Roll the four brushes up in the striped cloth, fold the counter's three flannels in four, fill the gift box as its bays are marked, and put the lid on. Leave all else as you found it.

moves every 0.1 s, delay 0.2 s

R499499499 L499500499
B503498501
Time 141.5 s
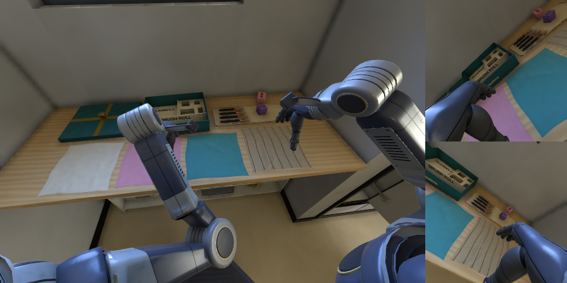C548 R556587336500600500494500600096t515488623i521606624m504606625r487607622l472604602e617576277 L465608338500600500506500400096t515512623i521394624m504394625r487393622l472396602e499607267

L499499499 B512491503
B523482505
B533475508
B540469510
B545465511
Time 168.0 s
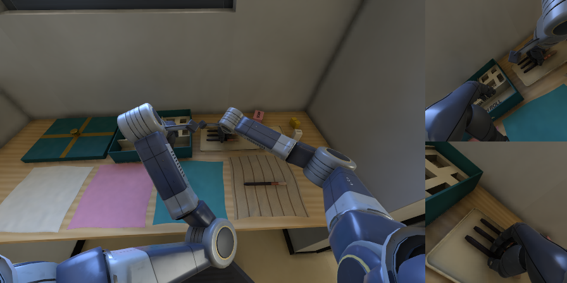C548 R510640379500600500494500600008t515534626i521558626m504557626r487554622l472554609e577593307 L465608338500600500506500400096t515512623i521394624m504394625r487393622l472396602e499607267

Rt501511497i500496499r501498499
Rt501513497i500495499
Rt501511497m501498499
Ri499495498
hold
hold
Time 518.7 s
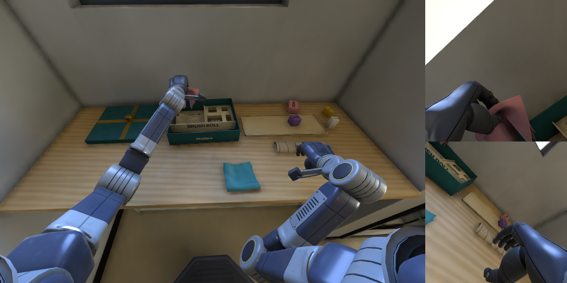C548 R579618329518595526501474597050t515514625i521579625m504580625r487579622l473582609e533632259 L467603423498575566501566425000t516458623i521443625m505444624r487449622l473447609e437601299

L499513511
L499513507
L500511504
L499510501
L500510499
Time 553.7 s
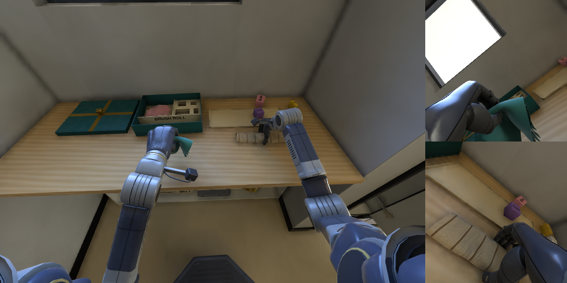C548 R560641383500600500500500600063t515508625i521585625m504588625r487586622l472588609e579617285 L467603342501574567498567426000t515459623i521443625m504445625r487447622l472447609e445637235

Rt501509500i500494500m500496500r500494500l500495500
Rt501512499i500493500
Rt501511499i500493500m500495500r500496500l500497500
Rt500510499i500492500m500495500r500496500l500495500
Ri500493499m500494499r500494500l500494500
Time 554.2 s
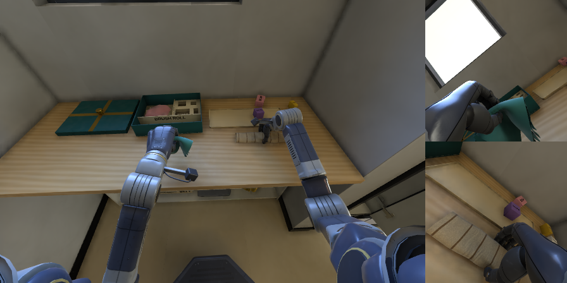C548 R560641383500600500500500600051t515516624i521580625m504583625r488579622l472582610e579617285 L467603342501574567498567426000t515459623i521443625m504445625r487447622l472447609e445637235

Rt500506499i500494499m500494499r500494500l500494500
Rt500504499r500494500l500495500
Rt500507499i500494500m500496500l500496500
Rt500508499i500494500r500497500
Ri500493499m500498500r500497500
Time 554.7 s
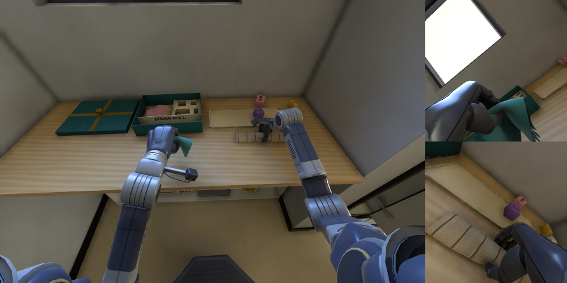C548 R560641383500600500500500600037t515522624i521573625m504575625r487572622l472573610e579617286 L467603342501574567498567426000t515459623i521443625m504445625r487447622l472447609e445637235

Rt501509499i500492499m500497500r500496500l500498500
Rt501510499l500497500
Rt501510498r500496499
Rt500510498i500493499m500498500r500496499l500497500
Rt500506499i500495500m500497500r500496500l500497500
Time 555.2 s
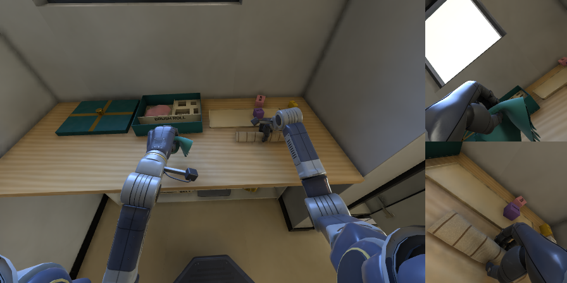C548 R560641383500600500500500600025t516529623i521567625m504571625r487568622l472569610e579617286 L467603342501574567498567426000t515459623i521443625m504445625r487447622l472447609e445637235

Ri500496499
Rt500505499i500495499m500497500r500497500l500498500
Rt501506499m500497500r500496500l500497500
hold
Rt501507499i499495499
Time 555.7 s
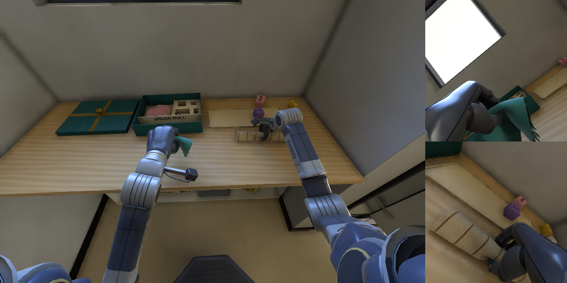C548 R560641383500600500500500600020t515531623i521565625m504567625r487565622l472566610e579617286 L467603342501574567498567426000t515459623i521443625m504445625r487447622l472447609e445637235

Ri499494499m500498499
Rt500508498r500497499l501499500
Rr500496499l501498500
Ri500493499m500498500
hold
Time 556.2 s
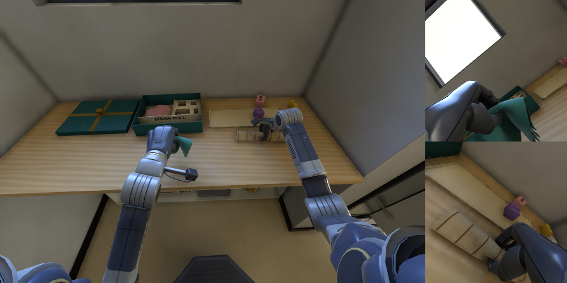C548 R560641383500600500499500600019t516531623i521565625m504566624r487564622l473563610e579617286 L467603342501574567498567426000t515459623i521443625m504445625r487447622l472447609e445637235

Rt500509498
Ri500493498m500498500
Rr501496499l500499499
Rt500510498
R499498499l500499500
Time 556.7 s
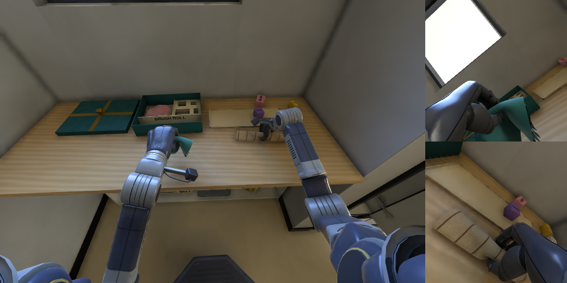C548 R560641383500600500499500600019t516530624i521564626m504565625r487563622l473562610e579617286 L467603342501574567498567426000t515459623i521443625m504445625r487447622l472447609e445637235

R499497499i500493498l500499500
R500495499m500498499
R500494499500499500500
R500493499l500499500
R499492499t500507498i500494499m500499500r500498500l500498500
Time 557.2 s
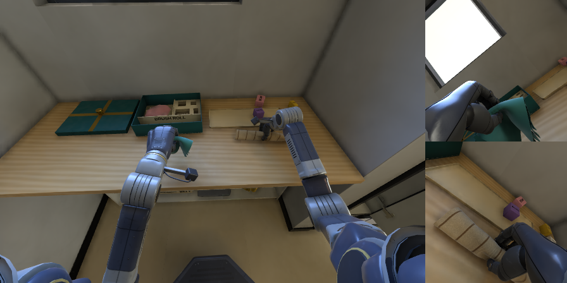C548 R560640382500600500499500600016t516532624i521563625m504563624r487561622l472562609e579617286 L467603342501574567498567426000t515459623i521443625m504445625r487447622l472447609e445637235

R499492499
R499493499m500499500
R500493499t500506498i499494498m500499500r500498500l500498500
R500491498t500507498m500499500
R499489497
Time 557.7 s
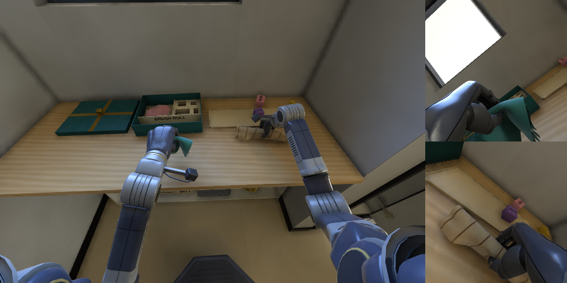C548 R560636382500600500499500600011t516535623i521561625m504562624r488558622l472561609e580616287 L467603342501574567498567426000t515459623i521443625m504445625r487447622l472447609e445636235

R499487496
R498484496e505494504
R498483494500499500500
R498485492
R498486491
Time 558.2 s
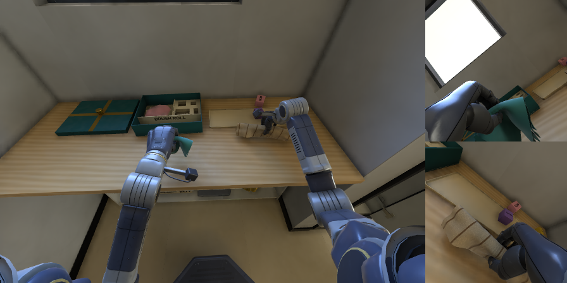C548 R560629381500600500498500600010t516536623i521560625m504561624r488557622l472560610e581614288 L467603342501574567498567426000t515459623i521443625m504445625r487447622l472447609e445636235

R498487490
R498488489500499500500
R497488487
R497489486
R496490486500499500500
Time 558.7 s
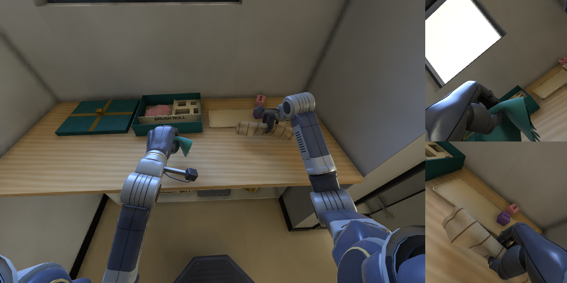C548 R558622375500600500497500600010t516536623i521560625m504561624r488557622l472560610e583613288 L467603342501574567498567426000t515459623i521443625m504445625r487447622l472447609e445637235

R496491487
R497491487499499500500
R497490486
R497490486500499500500
R497491487
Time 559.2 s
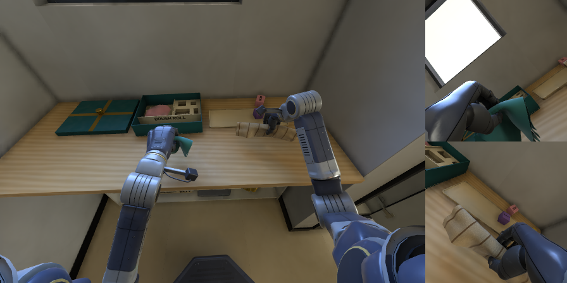C548 R557617368500600500496500600010t516536623i521560625m504561624r488557622l472560610e583614287 L467603342501574567498567426000t515459623i521443625m504445625r487447622l472447609e445636235

R497492489
R498494492
R498495494
R499497496500499500500
hold
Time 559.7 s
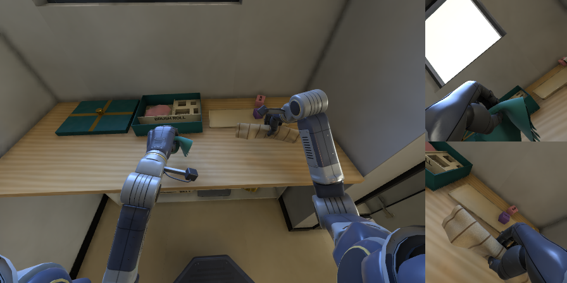C548 R556614363500600500495500600010t516536623i521560625m504561624r488557622l472560610e583614286 L467603342501574567498567426000t515459623i521443625m504445625r487447622l472447609e445637235

hold
hold
hold
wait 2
B501501500
B503501500
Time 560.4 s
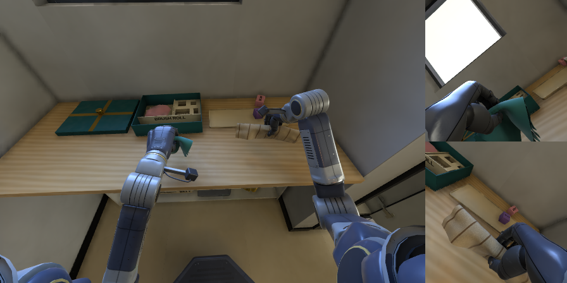C548 R556613363500600500494500600010t516536623i521560625m504561624r488557622l472560610e583615286 L467603342501574567498567426000t515459623i521443625m504445625r487447622l472447609e445636235

B504502500
B505503500
B506503500
B508504500
B508504500
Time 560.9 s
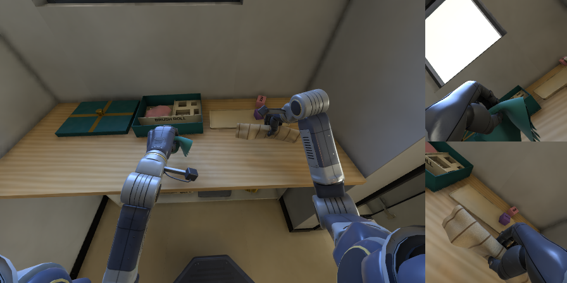C548 R556613363500600500494500600010t516536623i521560625m504561624r488557622l472560610e583615286 L467603342501574567498567426000t515459623i521443625m504445625r487447622l472447609e445637236

B508504500
B509504500
B509505500
B509505500
B509504500
